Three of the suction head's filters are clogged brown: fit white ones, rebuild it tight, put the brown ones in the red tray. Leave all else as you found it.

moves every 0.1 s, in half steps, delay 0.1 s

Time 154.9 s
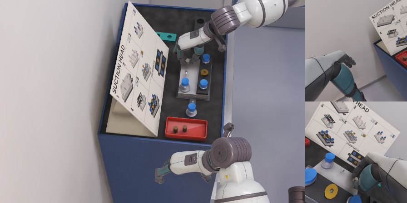C557 R528873534498600500401498512010t521542653i534571655m509574654e657831585 L518841396500600500600500492119t522514652i530370654m506370654e573827290

Ri500507500m500504500
Rt500499500i500503500
R499488498m500499500
R499466496
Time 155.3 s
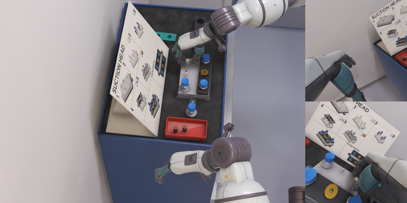C557 R528872534498600500401498512021t521537653i534579655m509579654e657831585 L518841396500600500600500492119t522514652i530370654m506370654e573827290

R499450477t500496500i500503500m500503500
R503444447t500494500i500506500m500506500
R503450420
R503458405e468440476
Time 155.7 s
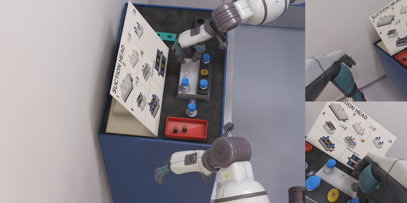C557 R528863527498600500401498512029t521533653i534583655m509583654e654821582 L518841396500600500600500492119t522514652i530370654m506370654e573827290

R505472398e463442474
R504482396500500500500
R504490396
R503500394
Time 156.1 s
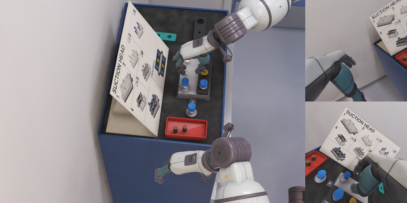C557 R529857506498600501401497512032t521532653i534585655m509585655e645808576 L518841396500600500600500492119t522514652i530370654m506370654e572827290

R505514398
R504526405
R503532426e458474473
R503532453e468492485
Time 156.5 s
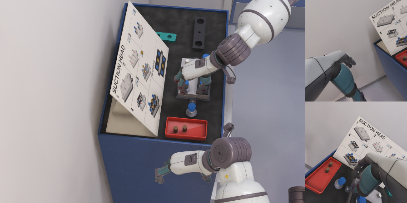C557 R530861485498600501401498512033t521532653i534585655m509585655e635797567 L518841396500600500600500492119t522514652i530370654m506370654e572827290

R500524479e484500494
R500512494e496500499
hold
R502500499499500502500
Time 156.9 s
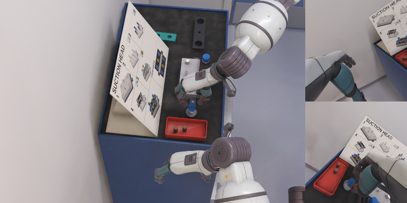C557 R531865481498600501401498512033t521532653i534585655m509585655e633797566 L518841396500600500600500492119t522514652i530370654m506370654e572827290

hold
hold
R498502501
R498518501499500498500
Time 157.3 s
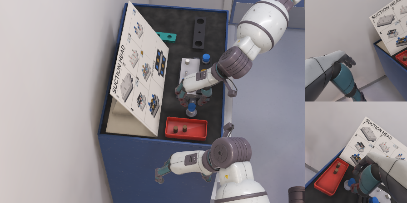C557 R531865481497600500401497512033t521532653i534585655m509585655e633798566 L518841396500600500600500492119t522514652i530370654m506370654e573827290

R498536501
R499546502
R498544501500498500500t500503500i500498500m500498500
R500544500t500506500i500494500m500495500
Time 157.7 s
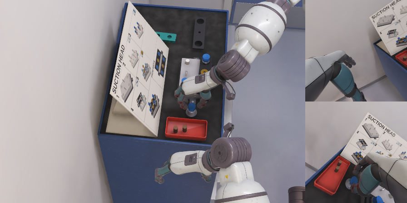C557 R530872481498600500401498512032t521532653i534585655m509585655e631800567 L518841396500600500600500492119t522514652i530370654m506370654e573827290

R500540500
R500524500t500505500i500494500m500495500
R500510500t500499500i500499500m500495500
Rt501503499i499498499m500499499
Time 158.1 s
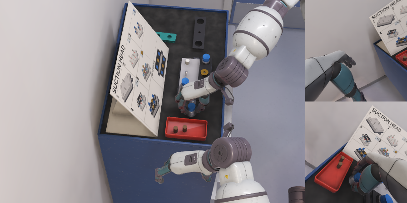C557 R530878481498600500401498511023t521536654i534579655m509580655e630801567 L518841396500600500600500492119t522514652i530370654m506370654e573827290

Rt501509497i499495498m500497498
Rt502515496i499493498m500496498
Rt501511497i499494499m500496499
R500496500
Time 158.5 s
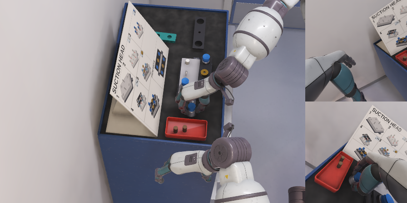C557 R530879481498600500401498511020t522538653i534579654m509578654e630801567 L518841396500600500600500492119t522514652i530370654m506370654e573827290

R501476502
R500450508
R499424525t501510498i499493498m500496498
R498410549e545504518
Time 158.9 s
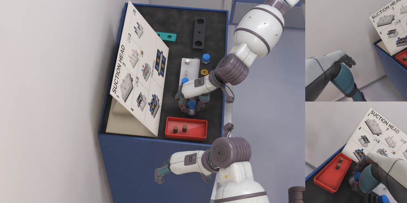C557 R530872482498600500401498511020t522538653i534579655m509579654e634800568 L518841396500600500600500492119t522514652i530370654m506370654e573827290

R498414570e550520527
R497430587e549530531
R495460602i499494498e548544535
R496486610t501512497i499493498e545560539
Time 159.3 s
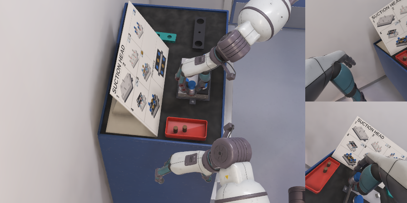C557 R530855498497600500401497511020t522538653i534579655m509578654e645806575 L518841396500600500600500492119t522514652i530370654m506370654e573827290

R495508614t501513496m500495498
R495518614502502499500t501515496i498492498m500494498
R496524610
R497530601
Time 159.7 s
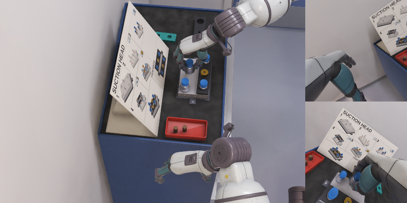C557 R528857521498600500401498511020t521538653i534579655m509578654e653820582 L518841396500600500600500492119t522514652i530370654m506370654e573827290

R497534574t501514496i499491497
R498536542
R499522517
R499508504t501509498i499494499m500496499
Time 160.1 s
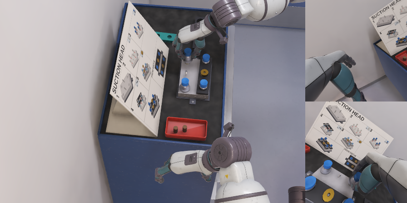C557 R528864535498600500401498512020t521538653i534579655m509578654e657828585 L518841396500600500600500492119t522514652i530370654m506370654e573827290

Rt501510497i499494498
Rt501509498
hold
R499504498
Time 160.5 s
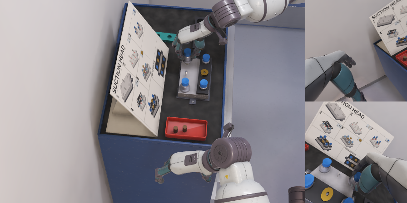C557 R528864535498600500401498512020t521538653i534579654m509579654e657828585 L518841396500600500600500492119t522514652i530370654m506370654e573827290

R501508498
R501510498
R502510499
R500510500
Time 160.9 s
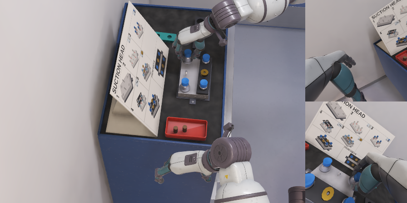C557 R528866535498600500401498512020t521538653i534579654m509578654e657828585 L518841396500600500600500492119t522514652i530370654m506370654e573827290

R500510500
R500510500
R500512500
R500512500
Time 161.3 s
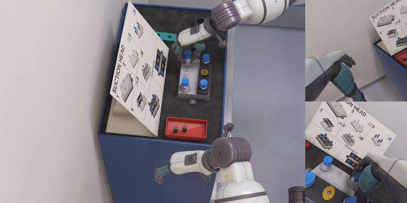C557 R528868535498600500401498512020t521538653i534579654m509578654e657829585 L518841396500600500600500492119t522514652i530370654m506370654e573827290

R500510500
R502508499
R502508499
R500506500
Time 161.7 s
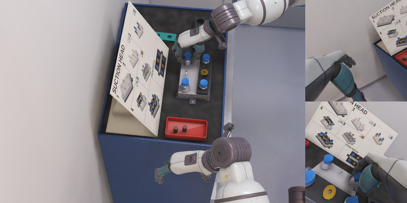C557 R528870535498600500401498512020t521538653i534579654m509578654e657830585 L518841396500600500600500492119t522514652i530370654m506370654e573827290

hold
Rt502512497m499496498
Rt502514496i498493498m499495498
R500500500t502515496i498492498
Rm500495498
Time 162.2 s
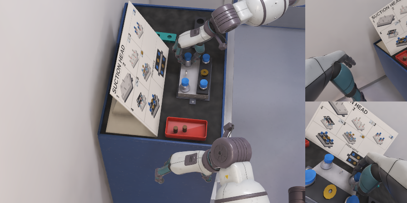C557 R528870535497600500401497512020t521538653i534579654m508578654e657830585 L518841396500600500600500492119t522514652i530370654m506370654e573827290

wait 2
Rt501512496i499493498
Rt501505499i500497499m500498499
Rt500499500i500501500m500501500
hold
Rt500499500m500501500
Ri500501500m500501500
Rt500498500i500502500m500503500
Rt500496500i500505500m500505500
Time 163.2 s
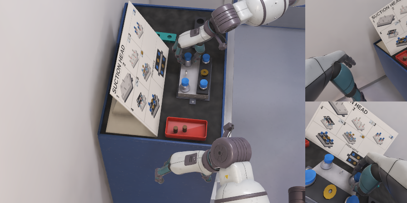C557 R528870535498600500401498512025t521536653i534581655m508580654e657830585 L518841396500600500600500492119t522514652i530370654m506370654e573827290

Rt500496500i500504500m500504500
Ri500502500m500502500
hold
R500482500
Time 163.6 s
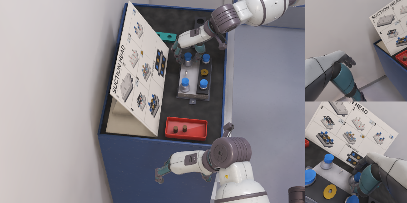C557 R528870535498600500401498512032t521532653i534585655m509584654e657830585 L518841396500600500600500492119t522514652i530370654m506370654e573827290

R500460500
R498438488
R497430470m501501500
R492446438
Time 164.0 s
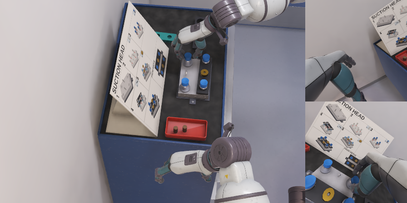C557 R528859532497600500401497511032t521532653i534585655m509584654e656824583 L518841396500600500600500492119t522514652i530370654m506370654e573827290

R487472408
R486490391
R486494393e449436463
R490500417e458456471
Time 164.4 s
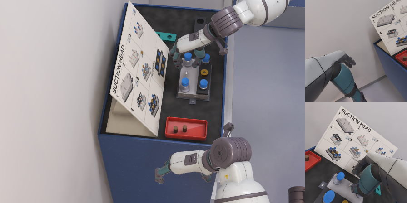C557 R525855512498600501401498512033t521532653i534585655m509585654e647809576 L518841396500600500600500492119t522514652i530370654m506370654e572827290

R494510445
R496510474
R500506492
hold
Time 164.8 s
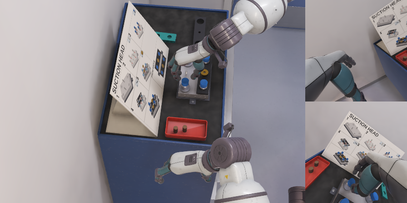C557 R525857504498600501401498512033t521532653i534585655m509585654e643805573 L518841396500600500600500492119t522514652i530370654m506370654e573827290

hold
R500516500
R500534500
R500546500
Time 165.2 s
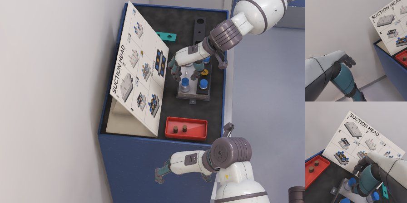C557 R525860504498600500401498512033t521532653i534585655m509585654e643806574 L518841396500600500600500492119t522514652i530370654m506370654e573827290

R500544500501498502500t500501500i500498500m500499500
R500542500t500504500i500495500m500496500
R500538500m500492500
R500524500t500504500i500495500m500496500
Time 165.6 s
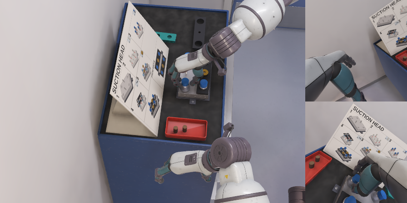C557 R525869504497600501401497511026t521534653i534581655m509581654e642809575 L518841396500600500600500492119t522514652i530370654m506370654e573827290

R500510500t500503500i500495500m500496500
Rt500501500i499499500m499500500
Rt501506498i499498499m499497499
Rt501510497i499496498m499495498
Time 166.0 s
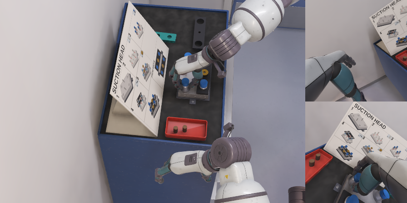C557 R525870504497600501401497511023t521536653i534579655m509579654e642809575 L518841396500600500600500492119t522514652i530370654m506370654e573827290

hold
R498496501t501509498i499495499
R500482500i499495499
R500464500
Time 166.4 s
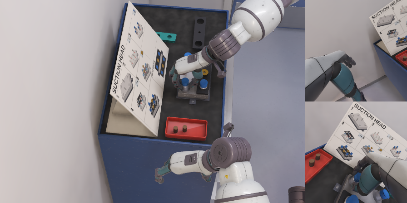C557 R525869504497600501401497511021t521537652i534579654m508578654e642809575 L518841396500600500600500492119t522514652i530370654m506370654e573827290

R500446500
R500438500
R500440500e503488495
R500450500e501490496
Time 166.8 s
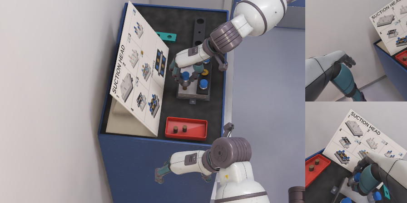C557 R525857504497600501401497511021t521537652i534579654m508578654e643806574 L518841396500600500600500492119t522514652i530370654m506370654e573827290

R500472500
hold
hold
Rt500509498i499494499
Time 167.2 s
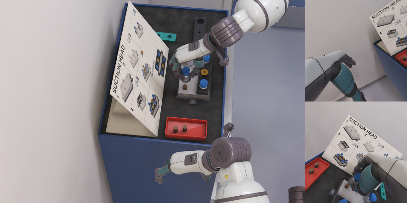C557 R525854504497600501401497511021t521537652i534579654m508578654e643804573 L518841396500600500600500492119t522514652i530370654m506370654e573827290

R501502498
R505508482
R511516459
R514530437
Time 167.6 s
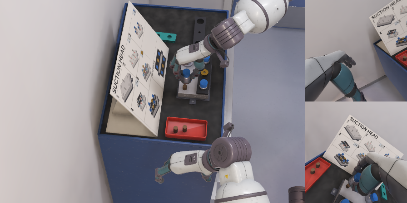C557 R526855500497600501401497511021t521537653i533578655m508578654e642803572 L518841396500600500600500492119t522514652i530370654m506370654e573827290

R519544423498502501500
R520558421
R518564430t500511498i499494498m500495499
R512564450499500498500t500513497i499493498m500494499
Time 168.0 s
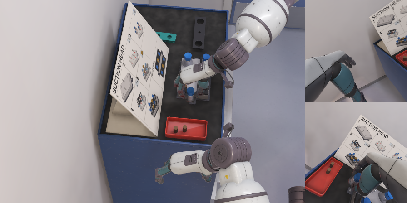C557 R530867485497600500401497512021t521537653i533578655m508578654e635798567 L518841396500600500600500492119t522514652i530370654m506370654e573827290

R506560473t501515496i499492497m500493498
R503552491e480516502
R501540498t501511497i499495498m500495498
R500524500t500504499i500498500m500498499
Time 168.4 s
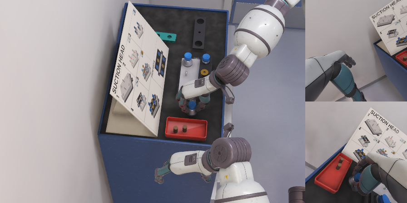C557 R531877481498600500401498512020t520537653i534578654m509578654e630799566 L518841396500600500600500492119t522514652i530370654m506370654e573827290

Rt500499500i500500501m500501500
Ri500501500
Rt500499500m500501500
Rt500499500i500501500m500501500
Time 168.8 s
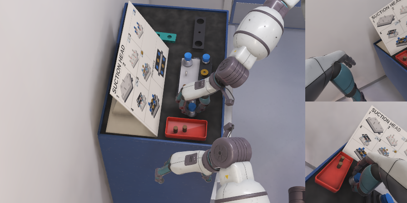C557 R531878481498600500401498512024t520535653i534579655m509579654e630800567 L518841396500600500600500492119t522514652i530370654m506370654e573827289

Rt500497500i500504500m500503500
Rt501495500i500507500m500506500
Ri500505500m500505500
R500482500t501499500i500502500
R501458502
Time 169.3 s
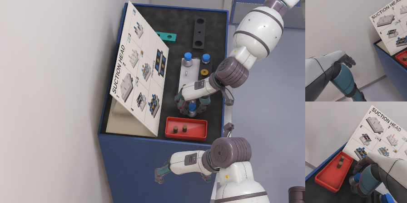C557 R531878481498600500401498512034t521530653i534585655m509585654e630799566 L518841396500600500600500492119t522514652i530370654m506370654e573827289

R498434507
R496422516i500499500m500499500
R490424543t500504500i500495500m500496500
R484436572t500505500i500495500m500495500
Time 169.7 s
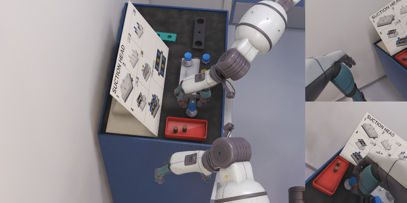C557 R530865483497600500401497512032t521531653i534584655m509585654e636797567 L518841396500600500600500492119t522514652i530370654m506370654e573827289

R481472587i500495500m500495500e535542533
R479510588t500503500i500497500m500496500e525552534
R482536566m500499500
R489538539t500499500
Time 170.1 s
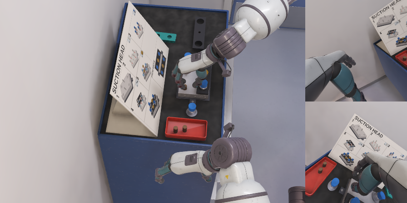C557 R526861501498600499401498512022t521536653i534579655m509579654e642806574 L518841396500600500600500492119t522514652i530370654m506370654e573827290

R496526516t500499500m501500500
Rt501505499i499497499m500497499
Rt501500500i500500499m500499500
Rt500501500i500499500m500499500
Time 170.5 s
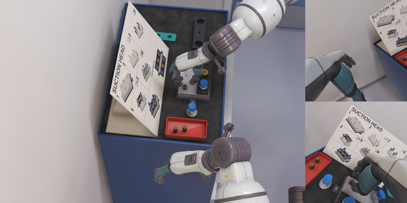C557 R525865504498600500401498512019t521538653i533577654m509578654e642808575 L518841396500600500600500492119t522514652i530370654m506370654e573827290

R500502500i500502501m500501501
R501514502m500501500
R501526502i500499500m500499500
R501534502502500499500t500503501i500495500m500495500
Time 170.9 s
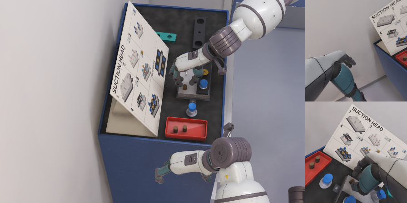C557 R525868504498600500401498512020t521537653i533578655m509578654e642809575 L518841396500600500600500492119t522514652i530370654m506370654e573827290

R500534500t500504501i500494500
R500522500t500504500i500494500m500495500
R500510500t500506500i500494500m500495500
Rt500506500i500494500m500495500
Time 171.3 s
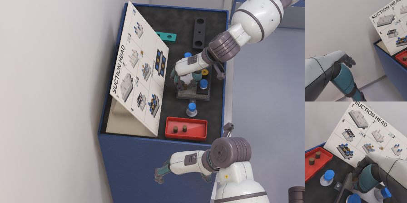C557 R525873504498600501401498512009t521542653i534571655m509572655e641810575 L518841396500600500600500492119t522514652i530370654m506370654e573827290

Rt500501500i500499500m500495500
Rt500503499i500497499m500498499
Rt501507497i499496498m500497498
hold
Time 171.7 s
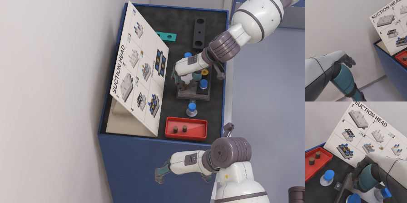C557 R525873504498600501401498512007t522543654i534570655m509570655e641810575 L518841396500600500600500492119t522514652i530370654m506370654e573827290

R501486498
R501464496
R503454482
R505456463
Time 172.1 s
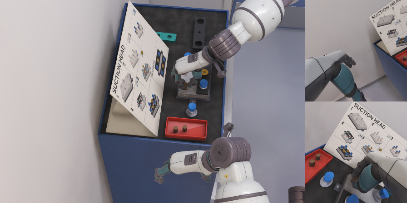C557 R525867503498600501401498512006t522543653i534570655m509570655e642807574 L518841396500600500600500492119t522514652i530370654m506370654e572827290

R511468434500500500500e478462475
R516480407
R517492390t500507498m499497498
R518498386t501508498i499496498m499496498
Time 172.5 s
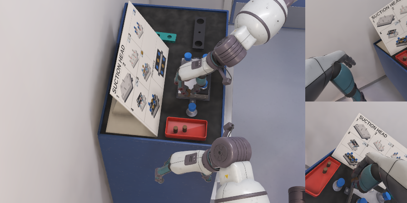C557 R528862486497600501401497512006t522543653i534570655m509570655e635797567 L518841396500600500600500492119t522514652i530370654m506370654e573827290

R519504390t501509498i499495498
R519512396m500496498e450454444
R515522420
R508530452
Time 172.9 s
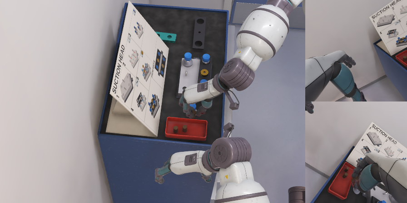C557 R532865465498600501401497512005t522544653i534569655m509570654e625786555 L518841396500600500600500492119t522514652i530370654m506370654e572827290

R504522480
hold
hold
hold
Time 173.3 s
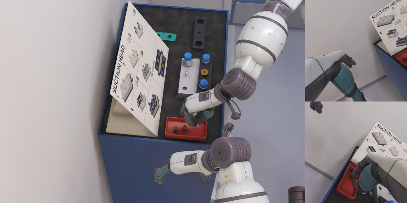C557 R533868462498600501401498512005t522544653i534569655m509570654e623786553 L518841396500600500600500492119t522514652i530370654m506370654e572827290

R499512498
R499524498
R500530500
R500528500
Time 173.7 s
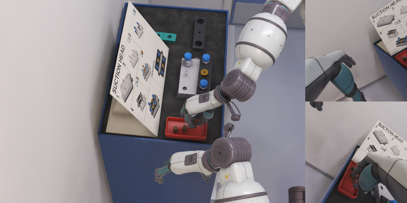C557 R533872462498600501401498512005t522544653i534569655m509570654e621787553 L518841396500600500600500492119t522514652i530370654m506370654e573827290

R502528499
R502526499t501506498i499496499m500497499
R500518500t500502500i500499500m500499500
Rt500499500i500501500m500501500
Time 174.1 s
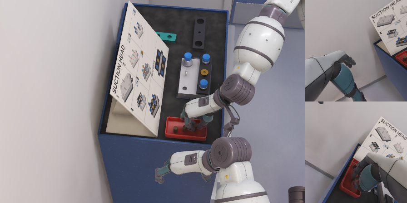C557 R533877462498600501401498512006t522544653i534570655m509571654e620788553 L518841396500600500600500492119t522514652i530370654m506370654e573827290

hold
Rt500499500i500501500m500501500
Ri500501500m500501500
Rt500497500i500503500m500503500
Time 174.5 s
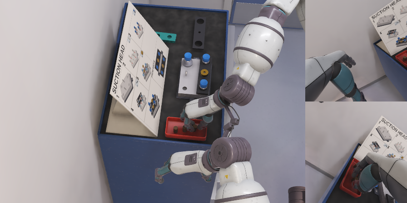C557 R533877462498600501401498512009t521542653i534571655m509572655e619788553 L518841396500600500600500492119t522514652i530370654m506370654e573827290

Ri500504500m500504500
hold
R501484502
R500460506t500501500
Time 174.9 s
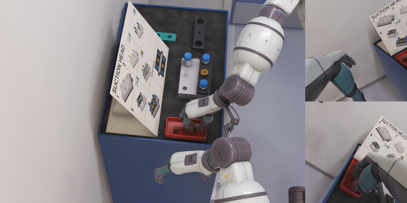C557 R533876462498600501401498512015t521540653i534575655m509576655e620788553 L518841396500600500600500492119t522514652i530370654m506370654e573827290

R499444532t500498500i500503500m500503500
R497442566
R497450593m500502500e565542564
R495458606
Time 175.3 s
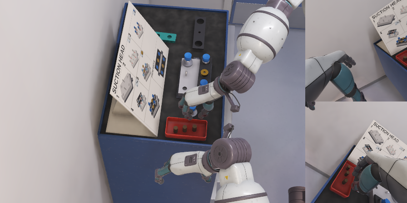C557 R532864473497600501401497512019t521538653i534578655m509578655e631791561 L518841396500600500600500492119t522514652i530370654m506370654e573827289

R494466611
R494470611500500500500
R496478610
R496486612
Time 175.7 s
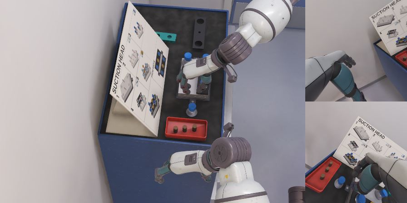C557 R531858496497600500401497512020t521538653i534578655m509578655e644803573 L518841396500600500600500492119t522514652i530370654m506370654e573827289

R495496614e546570542
R493500615e541570538
R493502615e539566532
R495500614e535562527
